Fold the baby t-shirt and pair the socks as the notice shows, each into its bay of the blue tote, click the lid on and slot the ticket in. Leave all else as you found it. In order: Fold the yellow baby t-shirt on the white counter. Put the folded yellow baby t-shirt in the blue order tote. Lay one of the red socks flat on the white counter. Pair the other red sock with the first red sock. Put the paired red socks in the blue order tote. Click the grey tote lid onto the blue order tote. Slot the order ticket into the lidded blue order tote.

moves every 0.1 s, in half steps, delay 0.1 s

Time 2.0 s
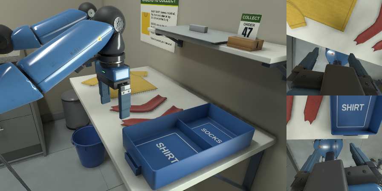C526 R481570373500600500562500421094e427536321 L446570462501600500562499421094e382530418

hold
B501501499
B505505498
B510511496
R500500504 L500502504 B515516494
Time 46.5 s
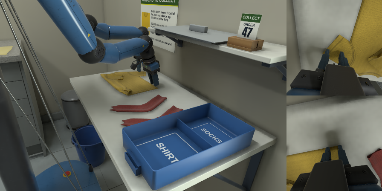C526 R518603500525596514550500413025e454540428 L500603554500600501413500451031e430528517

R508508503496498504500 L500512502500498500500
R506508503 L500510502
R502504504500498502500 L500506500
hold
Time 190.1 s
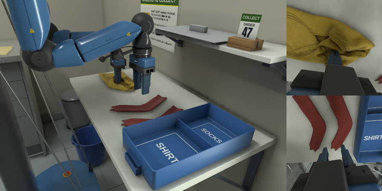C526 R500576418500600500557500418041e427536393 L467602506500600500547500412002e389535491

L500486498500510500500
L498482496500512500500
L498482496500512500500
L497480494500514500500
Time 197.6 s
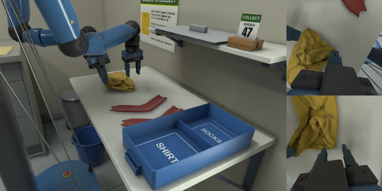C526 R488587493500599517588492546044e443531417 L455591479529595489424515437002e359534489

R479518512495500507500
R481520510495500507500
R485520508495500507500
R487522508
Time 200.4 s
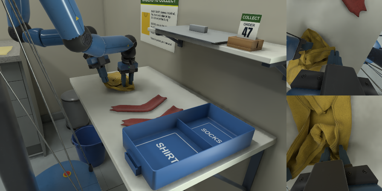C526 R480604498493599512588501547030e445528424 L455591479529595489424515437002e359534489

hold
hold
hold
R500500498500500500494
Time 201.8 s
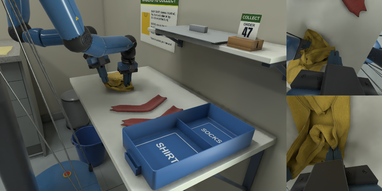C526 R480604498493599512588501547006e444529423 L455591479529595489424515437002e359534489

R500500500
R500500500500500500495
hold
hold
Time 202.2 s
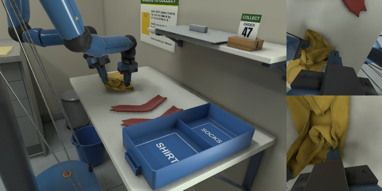C526 R480604498493599512588501547002e445529423 L455591479529595489424515437002e359534489

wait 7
R504494502502500498500 L500500498
R506486501504500496500 L500500498500502500500
R508482501504500496500 L500500496
R510480503504500496500
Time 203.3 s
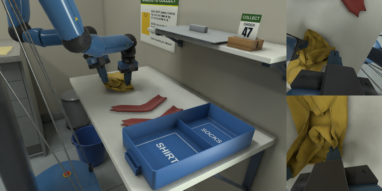C526 R481602498495599514588498547002e444529423 L455592479529595488423515437002e359534489

R514480502504500496500 L500500496502500502500
R514480502503500494500 L500500496502502502500
R517480504505500493500 L499500494
R517480506505500493500 L499500494
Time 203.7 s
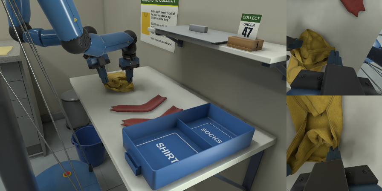C526 R484598499499599516588493547002e444529421 L455592478528595489423515438002e359534489

R519482506505500493500 L500500496500500502500
R519486506505502491500 L500500496
R521490508505502491500 L499500494502502502500
R521494508503500490500 L499500494
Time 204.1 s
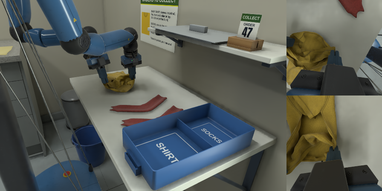C526 R488594500505598520588487546002e444530420 L455592477527596489423515438002e360534490

R523494507503500490500 L499500494500502502500
R523494507503502490500 L499500494500502502500
R525494507503502490500 L499500494
R525496509503500488500 L501500494502502502500
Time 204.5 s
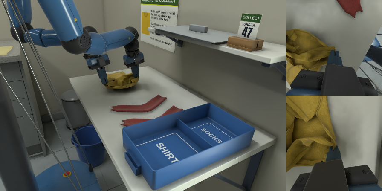C526 R493593502512597522587479545002e444529421 L455592475525596490422514440002e361534490

R525496509503500488500 L502500496
R525496509503502490500 L500500496500500502500
R525498507503502492500 L499500494500500502500
R523498507503500492500
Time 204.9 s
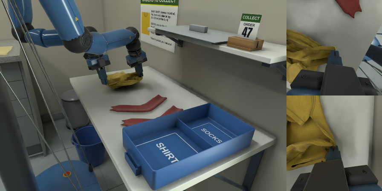C526 R499592504520595524585471544002e445529422 L455592474524597490421514440002e362534490

R521498508503500492500 L500500496500502502500
R521498508503502492500 L500500496
R521498506503502492500 L500500496
R517498506501500492500 L498500496
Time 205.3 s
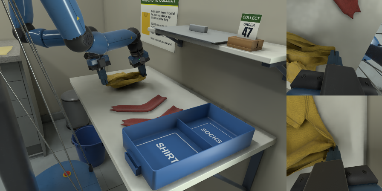C526 R503592505525593525584466542002e446528423 L455592473523597490420513441002e363535490

R511498505
hold
hold
hold
hold
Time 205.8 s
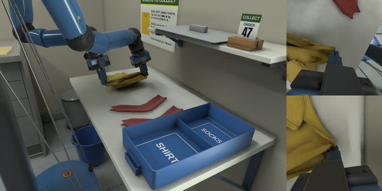C526 R505592506528593525583464543003e446528424 L455592473523597490420513441002e363535490

R500500500
hold
R502500498 L502498498
R503500494502500502500 L507498495502502500500
R505498491 L513498492502502498500
R507498489500498502500 L515498490502500496500
R507498487498498504500 L515498490502500496500
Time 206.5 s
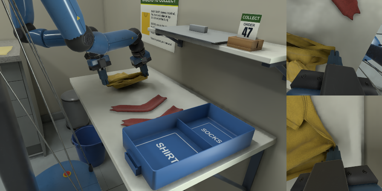C526 R506592505527593526583464542002e446528423 L457592472524597491420514442002e364535490

R507498487500498504500 L517498490502502496500
R507498487500498504500 L519498490502502496500
R504500485500498504500 L519498490502500496500
R504498485501498506500 L519498490501500494500
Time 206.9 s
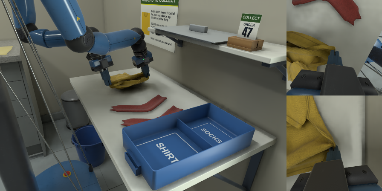C526 R507592502523594526584467544002e447529422 L461592470527596492420517442002e367535490

R504498485499498506500 L521498492501502494500
R504500485498498504500 L521498492501502494500
R504500485500496504500 L521500494501502494500
R504500483499498506500 L522500496501502494500
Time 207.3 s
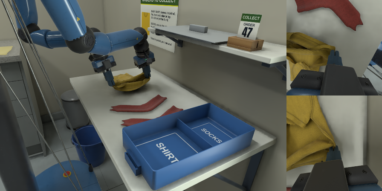C526 R508591499519595526584470545002e448529420 L465591468531595493421521443002e369535490

R502500486496498504500 L522498496
R501500488496498502500 L522498496500500496500
R500500486496498502500 L522500496499502494500
R500500486496498504500 L520500498499502494500
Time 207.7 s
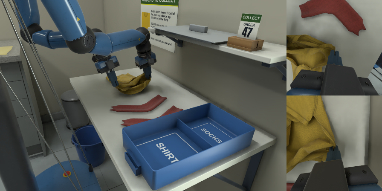C526 R509592496516595525584474547002e449529420 L470591467534594493421524444002e372535489

R498500486496498504500 L520500498499502494500
R498500486496498502500 L520500498
R496500486496500502500 L520500500502502496500
R497500488496500502500 L518500500502502496500
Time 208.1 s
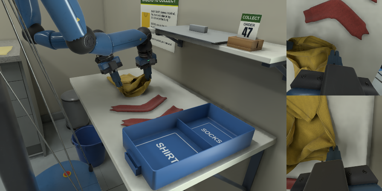C526 R509592493513597523584477549002e449529419 L475592466537592492421527445002e375536489

R497500490496498502500 L516500500499500494500
R497500490496498502500 L516500502
R495500491 L514500502500502496500
R495502491498498502500 L514500502
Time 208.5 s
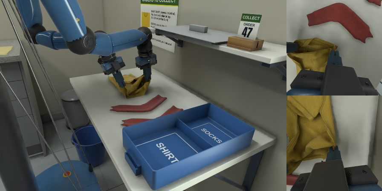C526 R508592490511597520584480550002e449529418 L478592467540591492422530445002e377536488

R497502492496498502500 L512500503500500496500
R500500496 L508500501
hold
hold
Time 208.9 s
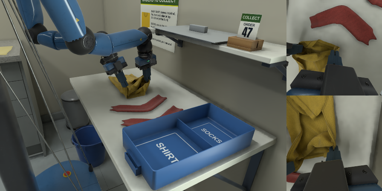C526 R507592489509598519584482551002e449529418 L481592467542590491422531445002e378536488

hold
R506508503500500498500
R515518506502500496500
R517522506502500496500
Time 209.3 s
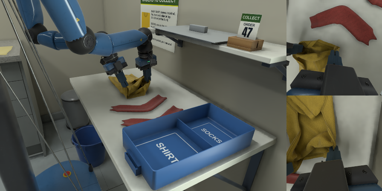C526 R508594489510598519584481551002e449529418 L481592467542590491422531445002e378536488

R517520506502500496500
R517516506502500496500
R515516506502500496500
R513514505500500496500
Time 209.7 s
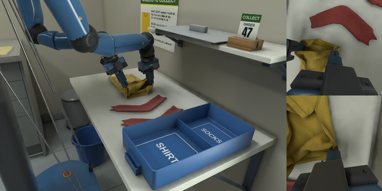C526 R512598491513597520583478551002e451528420 L481592467542590491422531445002e378536488

R510512503500500496500
R509510505502502496500
R508508503502502496500
R506506503502500496500
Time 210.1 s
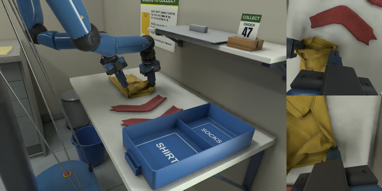C526 R514601492516597520583476550002e452527422 L481592467542590491422531445002e378536488

R504502502502500496515
R502500502500500496506
hold
hold
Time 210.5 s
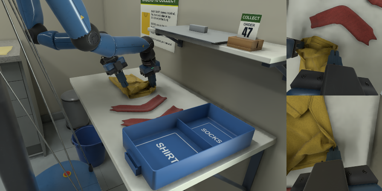C526 R515601492519596520582473550002e452527422 L481592467542590491422531445002e378536488

hold
hold
R500500498500500500507
hold
R500500500
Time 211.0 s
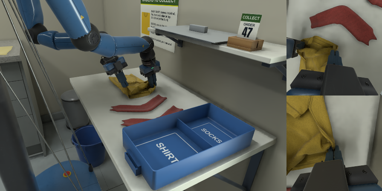C526 R515601492519596520582473550007e452527422 L481592467542590491422531445002e378536488

hold
hold
hold
R500498500500500500508
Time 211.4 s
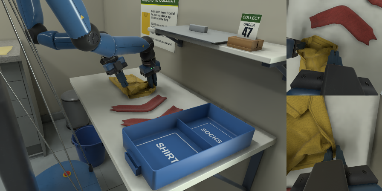C526 R515601492519596520582473550014e452527422 L481592467542590491422531445002e378536488

hold
R500500500502500500504
R500498500
R500496498502500502504
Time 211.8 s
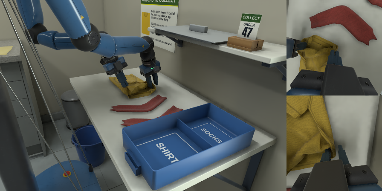C526 R515601492519596521582473550026e452527422 L481592467542590491422531445002e378536488

R498494496504498502500
R497492492504498502504
R495488491504500502500
R495484491504500502504
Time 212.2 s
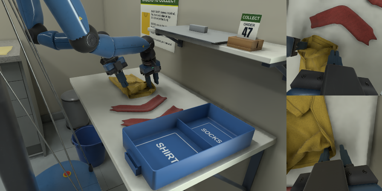C526 R515600491518596524582473550034e451528420 L481592467542590491422531445002e378536488

R495482489504500502500
R494480487504500502504
R494478485
R494476485504500500504
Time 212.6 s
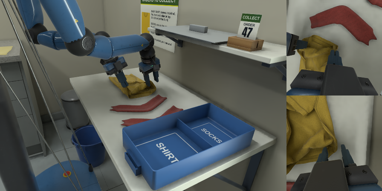C526 R514596488517595527583472549042e449530416 L481592467542590491422531445002e378536488

R492476483504500502500
R492472481504498502504
R492470479
R492472481502500502500
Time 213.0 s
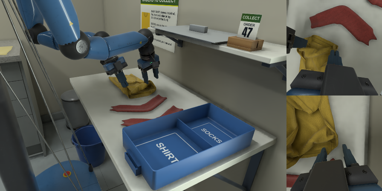C526 R512590484516594530582471549050e446532412 L481592467542590491422531445002e378536488

R495484489502500502500
hold
R500500500
hold
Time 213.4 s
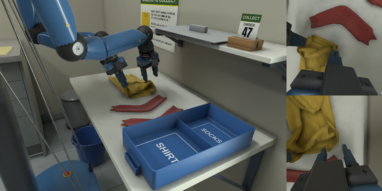C526 R511587482515594531582471548050e444532409 L481592467542590491422531445002e378536488

R500500500500500500496
R500506504496502500500
R499514506492502501491
R499518510490502501500
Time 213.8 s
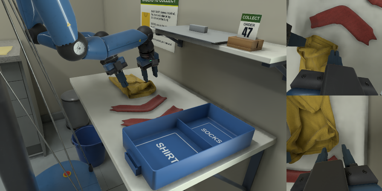C526 R511588483515595529583472548041e444532410 L481592467542590491422531445002e378536488

R499520512490502501495
R499522510488504501500
R499522510488504501494
R499524508486502502500
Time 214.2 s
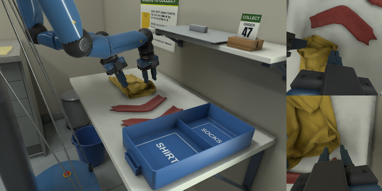C526 R511593485515597520584477549030e447531414 L481592467542590491422531445002e378536488

R499522508488502501500
R499522506492502501500
R500522504
R500520504
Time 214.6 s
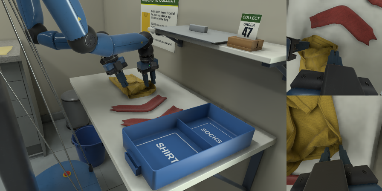C526 R511598487514598513585482549030e450528420 L481592467542590491422531445002e378536488

R500518504
R500518502
R500516502
R500514502
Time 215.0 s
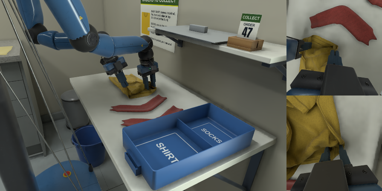C526 R511602487514598513585482549030e451528421 L481592467542590491422531445002e378536488

R500512500
hold
R500500500
hold
hold
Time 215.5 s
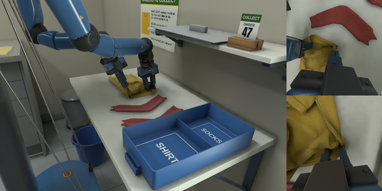C526 R511604488514598513585481549030e452527422 L481592467542590491422531445002e378536488

R500500500500500500495
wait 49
R500498500500500500495
hold
R502500502500500500490
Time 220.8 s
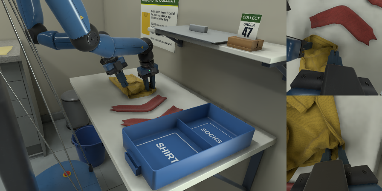C526 R511604488514598513585481549025e452527422 L481592467542590491422531445002e378536488

R502500502
hold
hold
hold
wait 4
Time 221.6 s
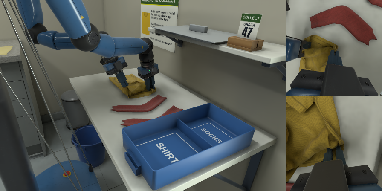C526 R512604488514598513585481549015e452527422 L481592467542590491422531445002e378536488

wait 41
R500500500500500500495
R502498500
R502498502500500500492
hold
R502500502500500500495
hold
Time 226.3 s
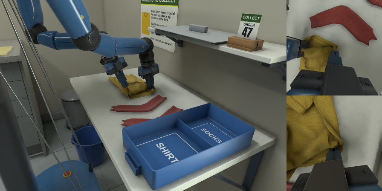C526 R512604488514598513585481549002e452527422 L481592467542590491422531445002e378536488

hold
hold
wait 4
R502494496502500498500 L498500500
R505488491 L496500498
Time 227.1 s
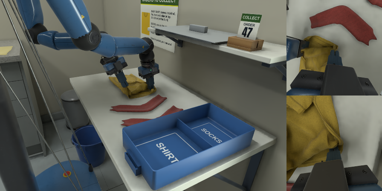C526 R512604488514598513585481549002e453527422 L481592467542590491422531445002e378536488

R507484489504500498500 L494498499500500502500
R507482491504500496500 L492498499
R507482489504500496500 L492500499
R507482489506500495500 L490500497
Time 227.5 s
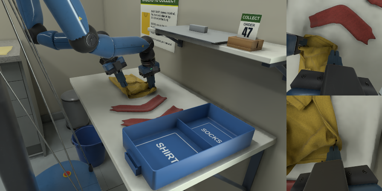C526 R513601486516597515585478549002e451528419 L480592467542590491422531445002e377536488

R507482489506502495500 L490500497500500502500
R509484487503502494500 L490500499
R511484489503500494500 L492498499500498502500
R509488489506500495500 L490498499
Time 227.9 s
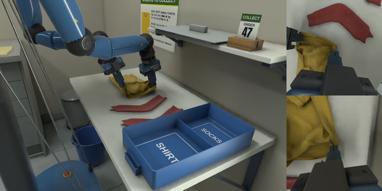C526 R515597484520596518584473547002e448530416 L478592467541591491422530445002e376536488

R509488491505500493500 L490500497500500502500
R509490493505500493500 L490500497
R511492493503500494500 L490500497500500502500
R511492495503500494500 L488500499
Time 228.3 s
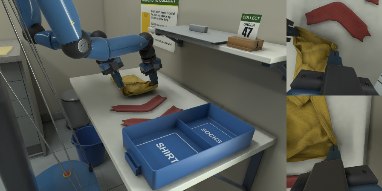C526 R517595482524594522583468546002e446531413 L476592466540591492422529445002e374536489

R514492496503500494500 L488500499500498502500
R514492496503500494500 L490500497
R514494496503502494500 L492500497500500502500
R514494498503502494500 L492498499
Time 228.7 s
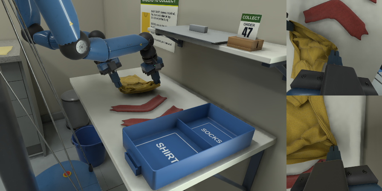C526 R520593481529593524581463545002e446532411 L473592466538592492422528444002e373536489

R514496500503500494500 L492498499
R514496500503500494500 L490500497500498502500
R512496499503500494500 L490500499
R512498501504500496500 L492500499
